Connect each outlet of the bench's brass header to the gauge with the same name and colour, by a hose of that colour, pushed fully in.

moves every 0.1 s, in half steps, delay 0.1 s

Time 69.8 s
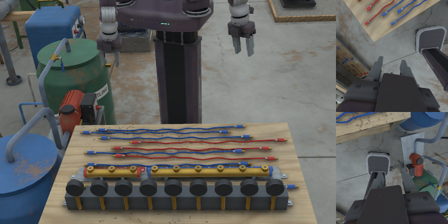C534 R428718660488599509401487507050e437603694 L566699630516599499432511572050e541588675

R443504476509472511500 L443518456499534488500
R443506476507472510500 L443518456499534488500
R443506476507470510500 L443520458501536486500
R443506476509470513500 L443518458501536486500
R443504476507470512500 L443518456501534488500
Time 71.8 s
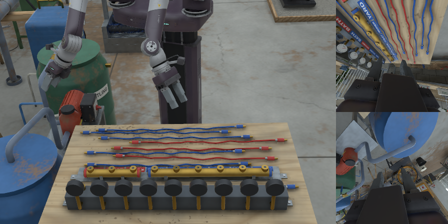C534 R367726632443582502462476411050e417629679 L500722581540583460560509579050e497621648

R450502473507472510500 L443516456501534488500
R454502475507474510500 L448516461501530488500
R465502482505478508500 L460512469499524490500
R479500489504486506500 L475506480498516494500
R490498493500492504500 L489500491500510498500
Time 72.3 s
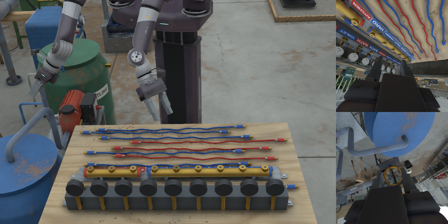C534 R354727625437578495485481403050e411636678 L486727571537579451580500560050e490634645

L498500498500504500500
hold
R502496502500500500500
hold
R500498502
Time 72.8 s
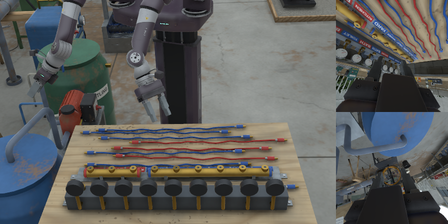C534 R353727625436577493487481403050e411637678 L485727570536578449582500558050e489635645

hold
hold
R502496504 L504496504
hold
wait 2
B501501501
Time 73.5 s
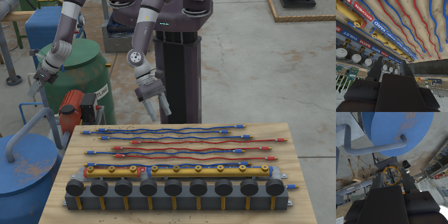C534 R353727625436577493487481403050e411637678 L485727570536578449581500558050e489635645

B504505504
L502498502 B510514510
B516524517
B522532523
R511498495 B527539528
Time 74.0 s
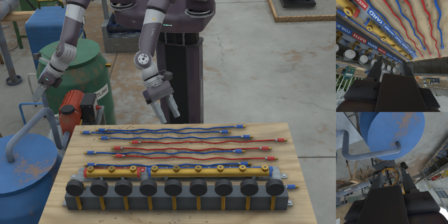C534 R362727613437577491491481402050e416637670 L496727563538578451579500561050e496635639

B531546532
B534550536
B535553538
B536554539
B535553538
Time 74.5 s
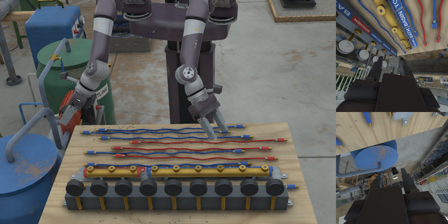C534 R400727570439577483504481402050e444637636 L539727539544578456570500571050e526635616

B534551536
B531546533
B527540529
B523533525
B518525519
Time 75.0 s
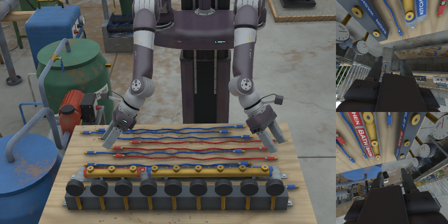C534 R441727535441577475517481403050e477637605 L583728521549579462561500579050e561634596

B511516512
B505507505
hold
hold
hold
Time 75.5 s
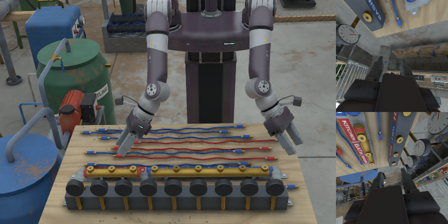C534 R450727528442577473519481404050e487637596 L592727519550578464558500581050e572634591

hold
hold
hold
hold
hold
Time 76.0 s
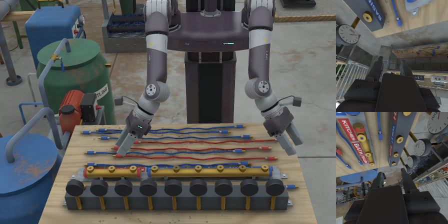C534 R450727528442577473519481404050e487637596 L593727518550578464558500581050e572635591

E493500
E471500
E440500
E417500
E411500
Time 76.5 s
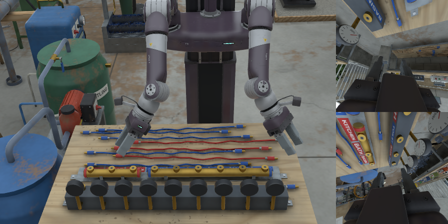C534 R450727528442577473519481404050e487637596 L592727518550578464558500581050e572635591

E429500
hold
hold
hold
hold
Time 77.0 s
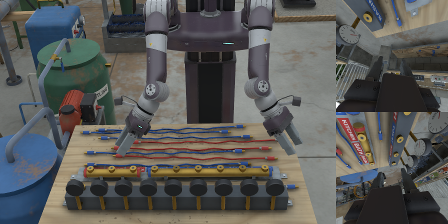C534 R450727528442577473519481404050e487637596 L592727519550578464558500581050e572635591

hold
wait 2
R500500502 L500502502
R500510502e500518498 L500510502e500518498
R500526502e500532498 L500524502e500532500
R500540504e500544498 L500538502e500544498
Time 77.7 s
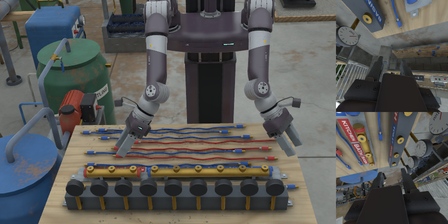C534 R450729528442577473519481404050e487638596 L592729519550578464558500581050e572636591

R500548504e500552498 L502548502e500552496
R500546502e500552498 L502548504e500552498
R500542502e500550498 L500542502e500548498
R500536502e500544500 L500536502e500544498
R500538502e500544498 L500538504e500544498
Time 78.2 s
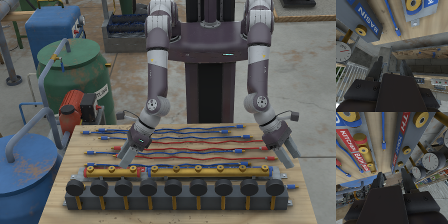C534 R450742528442577473519481404050e487651596 L592742518550578464558500581050e572648590

R502534502e500540498 L500534504e500542498
R502532502e500540500 L500534502e500540498
R500536504e500542500 L500534502e500542498
R500536504e500542500 L500536502e500542500
R500528502e500538500 L500528502e500538500
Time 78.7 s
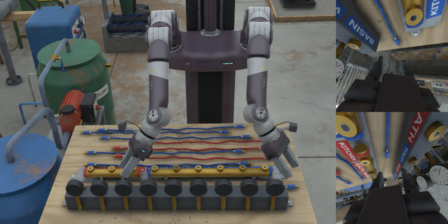C534 R450753528442577473519481404050e487661596 L592753519550578464558500581050e572659590

R500514502e500524500 L500516502e500524502
hold
hold
hold
hold
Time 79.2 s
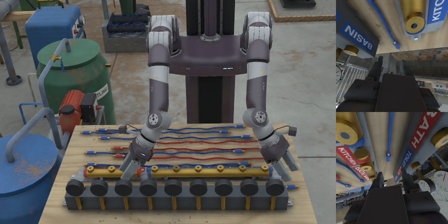C534 R450756528442577473519481404050e487666596 L592756519550578464558500581050e572663591

hold
R500508500500500500483 L502508504500500500490
R502520500500502500500 L504522506
R502536498 L504538508500498500500
R504548496498502500500 L504548508
R504546496498502500500 L504548508
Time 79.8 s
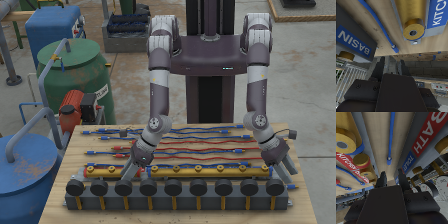C534 R450760527442577474518481403033e487670595 L593761519551578464558500582040e572667590

R502538500500502500500 L504538506
R500522502 L500524504
R500510502 L500512504
R500506502
hold
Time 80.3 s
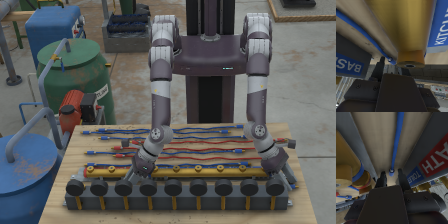C534 R451769526441577475517481403033e488679594 L594770520551578464558500582040e572674589

hold
R500506502498500498467 L498498500500500500460
hold
L500500502
R496504502500500500500
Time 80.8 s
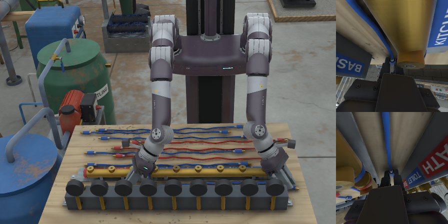C534 R451769527441577474517481403013e488679594 L593770520551579464558500582013e572674589

R496502502 L504500502
R498492502 L504490502
R498478502 L502476502
R498452502 L500454504498498500500
R500436506498502496500 L498436506498496502500
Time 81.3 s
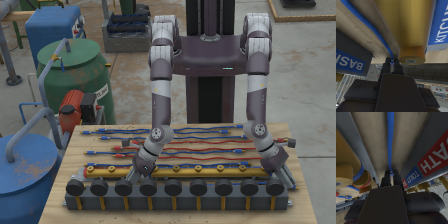C534 R451767526442577474517481403012e488677594 L593768520550579464558500582013e572672589

R504430506497506490500 L498430506498492508500
R506432504495510484500 L496432504497488514500
R508432502493512478500 L494434502495486520500
R508436502493512476500 L492438504495484520500
R506448502495510482500 L494450504497488516500
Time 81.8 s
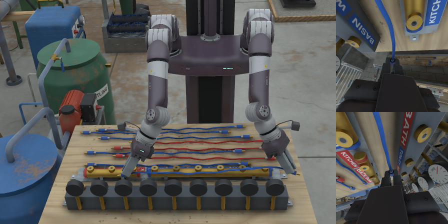C534 R453750526449582474509475404012e486661597 L592751520545582466550508586013e574657592

R504466502497506488500 L496466504499492512500
R504482502 L498484502
L500492500500498502500
R500496502500500498500 L500498502
hold
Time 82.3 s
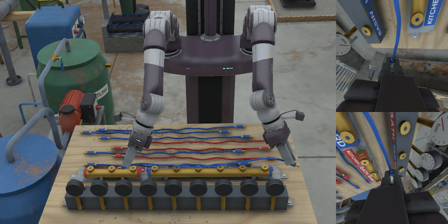C534 R454743526455586474501472404012e485655599 L591743520540586468543514589013e575651594

hold
hold
hold
R506498504498502496500 L502496504500498504500
R510494505498504492500 L504494508501494510500
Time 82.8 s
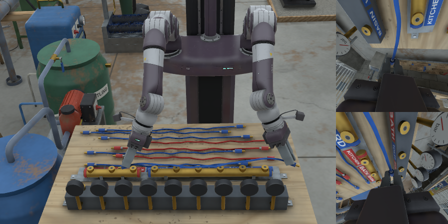C534 R454743526456586474501472404012e485655600 L591743520539586468543514589013e575651594

R518490507497508486500 L507490514501490516500
R525488509497510480500 L511488517501488522500
R529486510496512474500 L513486521502484526500
R531484510496514472500 L511486523502482530500
R533484510496514472500 L511484523504482532500
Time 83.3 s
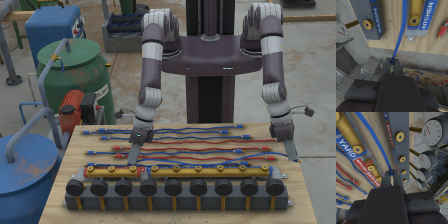C534 R460740528469592474487469406012e484651601 L593741524526593473529519594013e581646596

R535484510494514470500 L511484521504482532500
R535484510494514470500 L509484520502482530500
R537486508494514472500 L507486520500482530500
R539488508492516472500 L505486522500482530500
R541488508492516472500 L505488522500482530500
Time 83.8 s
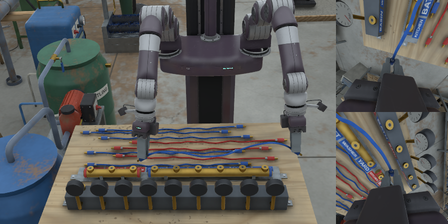C534 R471736529492595471463470412012e483644605 L596736530500597477503523597013e591640600

R541488510492514470500 L503488520500480530500
R543488508492514470500 L503488520500480532500
R543488508492516472500 L501488520500482532500
R548490507490516473500 L495488520498482530500
R560490505488514473500 L485488519496480530500
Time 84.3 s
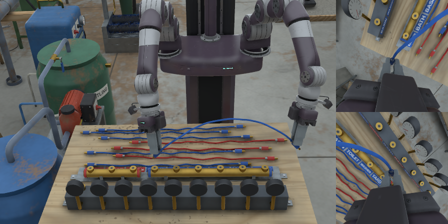C534 R482734530510593464445474420012e483640608 L597734534479595475481521596013e597637603

R574492504490514473500 L473490520496480530500
R590492503488514473500 L465492520496482528500
R598494500489514475500 L457494519496484528500
R600496498489514475500 L453498517496484530500
R600500492486514473500 L453502513494482530500
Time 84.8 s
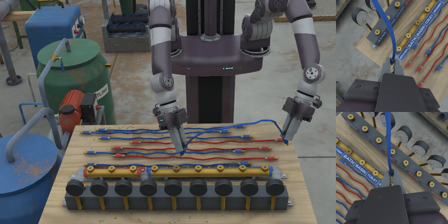C534 R505732530525584451429482432012e489638611 L588732539460585467459516590013e600634607

R589506475486512473500 L456516505494482530500
R576514456487512475500 L460530496494484528500
R565522440487512475500 L465546486494484526500
R556526433487512477500 L469554480494484526500
R543528441489510481500 L475552483493488522500
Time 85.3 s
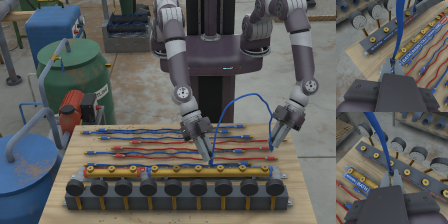C534 R526737518536570438418492443012e498649608 L578741538445571455442506581012e600641604

R530528456491508486500e513564475 L481546489495492516500
R516520473493504490500 L488532495496494508500
R507512488 L492520498498496504500
R502504496496500498500 L496510500
R500502502
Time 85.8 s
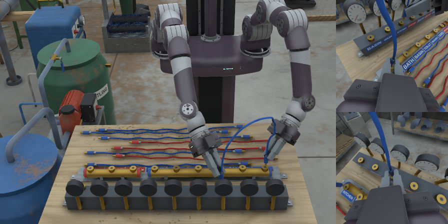C534 R532743509539563433415497448012e501664603 L574751535441563450436502577012e601653599

hold
hold
hold
hold
hold
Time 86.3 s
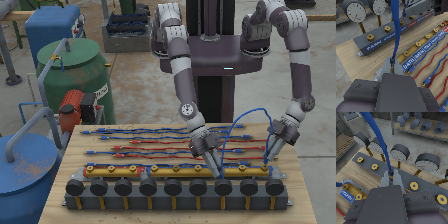C534 R532743509539563432415496448012e501665603 L574751535441563450436502577012e601654599

L496498502
hold
hold
hold
hold
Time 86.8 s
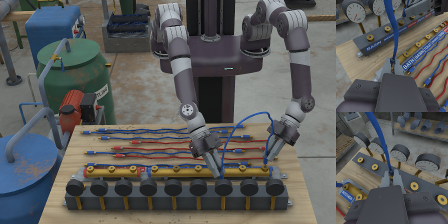C534 R532743509539563432415496448012e501665603 L574751535441563450436502577012e601654599

R502502500500502496500 L500502508498502502500
R504508498498502494500 L501506512
R502510500 L498508508
R500508502 L498508504
R498508502 L498508502
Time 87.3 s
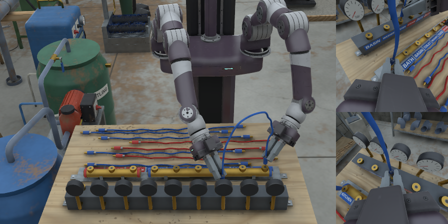C534 R532745508540561431414498448012e501667603 L574753536440562450437502578012e602655599

R498510504 L498510502
R498510504 L498508502
R498508502 L500508502
hold
R498506502
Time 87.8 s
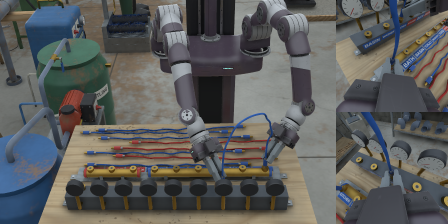C534 R532747509540560431414498448012e501670603 L574755536439561449437502578012e602657598

hold
hold
R498514504504500502500 L498514502
R498522504506500504500 L498522502504500496500
R498528504506498504500 L500528504506502494500
R496532506506494504500 L500532504506506494500
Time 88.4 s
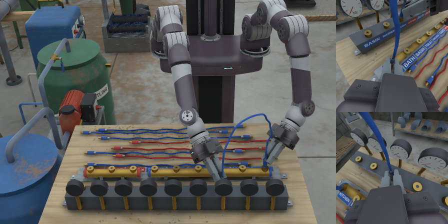C534 R533748509540561432415498448012e501671602 L574756536439562450437502578011e602659597

R496538504506484504500 L500534504508516494500
R496540504508474506500 L498536502508526494500
R496542502508468508500 L498536502508532494500
R496538504508470508500 L498534502508530494500
R494536506508496506500 L498532504506504494500
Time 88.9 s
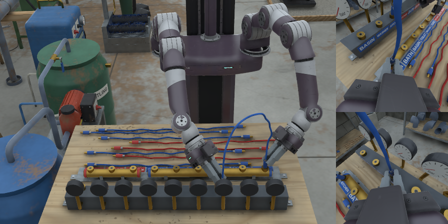C534 R533750508554561442428498431013e497674598 L575757536431562464456503590012e605663595

R496536506506522506500 L496528504506478494500
R498534506508534508500 L496528504506468494500
R498534508510530505500 L496526504506472496500
R496526506506506504500 L498522504508494496500
R496518504504486502500 L498514502508514496500
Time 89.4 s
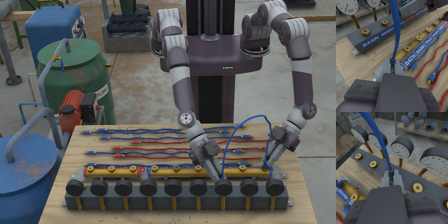C534 R533750508543561434417498444013e500673600 L575758536438562452441503581013e603662596

R496504504502490502500 L498502502504510500500
R496492502500502500500 L498490500498498502500
R498488502 L498486500
R498488502498502500500
hold
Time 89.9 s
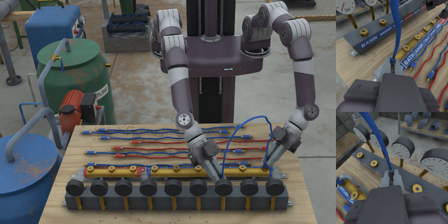C534 R533750508547562437420499440013e499671600 L575758536436563457445501583013e604661596

hold
R498488502496500498518 L498486500496500502518
hold
hold
hold
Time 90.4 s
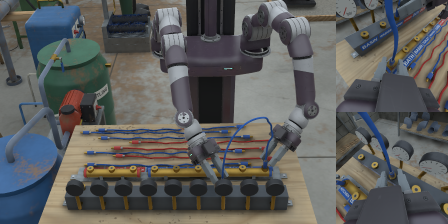C534 R532748508547560435420498440031e499670601 L574756536435562456445502583031e603660597

R498504502 L500502500
R494500508 L504498506
R489494517 L511492513
R480490529504498506500 L521482521502502496500
R470490540509496512500 L532476526501504490500
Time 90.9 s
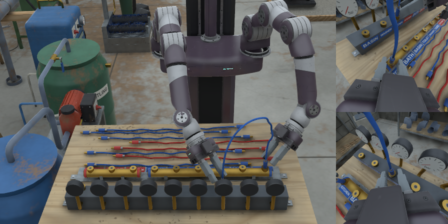C534 R531748510547561436420498440031e498670602 L576755538435562456445502583031e605659597

R461492552511494515500 L536476528503508484500
R454494563515492521500 L532476526505510478500
R446498571520488527500 L525478523506512474500
R442500575520488529500 L521482521508512471500
R440500578520488529500 L519486517506514470500
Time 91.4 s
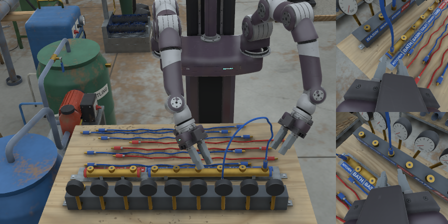C534 R520746526538577448426492433031e495655606 L585749544444575463453508588031e606649602

R440500578522488529500 L519486515506514470500
R438500574522488531500e494472504 L513490515506514470500e482468499
R434504568520486531519 L509490512506514470519
R427506556520486531500 L497496510504514470500
R422508543520488529500 L484502509504514470500
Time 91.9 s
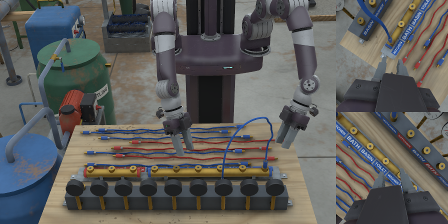C534 R503746545521592467438487423050e491642611 L589746547464589474469515594046e601639604

R416510529520488531500 L476506507504514470500
R413512523518486531500 L470508506502514470500
R411510519518486531500 L468510508502516470500
R411510519518486533500 L468508508502516468500
R411508517516486533500 L468508506500516468500
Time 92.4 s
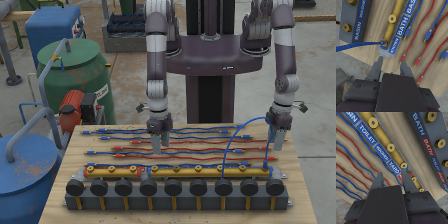C534 R481749552498599486452486413050e487641609 L582749549487597479488519597050e589636603

R411508517516486531500 L468510506500514470500
R411508515516486533500 L468510506500514470500
R411510515516488533500 L468510504500514468500
R409510515516488533500 L468510502500514466500
R407510515514486533500 L468510502498514466500
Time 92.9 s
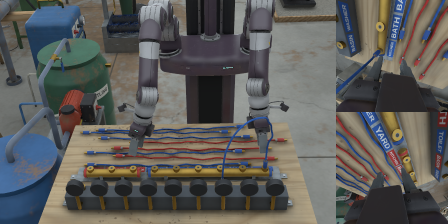C534 R457752557471596499468489406050e482646606 L573752550513597479508520598050e575638602

R407510515512486533500 L466510504496516466500
R407510515512486533500 L466510502494516468500
R409510513512486533500 L466510500494514468500
R411510513512486533500 L466510502494514468500
R416508511510486531500 L468508502496514470500
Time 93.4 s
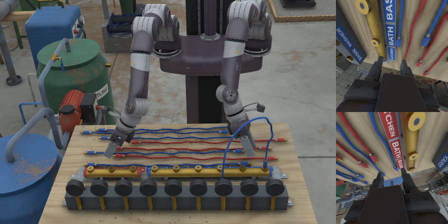C534 R432755561445583505483495402050e476654603 L563755550539588472528518594050e559646603

R426506510510488527500 L472506502496512472500
R446502509507492522500 L480506503497510480500
R466502506503494514500 L488504503497506488500
R482500505502496508500 L496502502500504494500
hold
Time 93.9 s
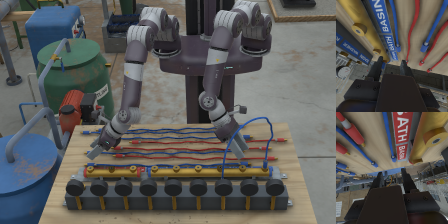C534 R417757563430572505492500400050e471662603 L557757551552578465540514591050e548654605

R498496502 L500498502500500500500
hold
hold
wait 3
R504498500 L504498502
L506498502
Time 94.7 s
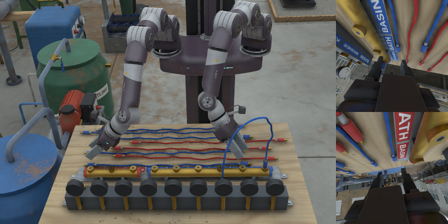C534 R416757563430571506493500400050e470662603 L557757551552578465540514590050e547654605

R504496502
hold
hold
hold
R500508498500500502469 L502510504500500500478
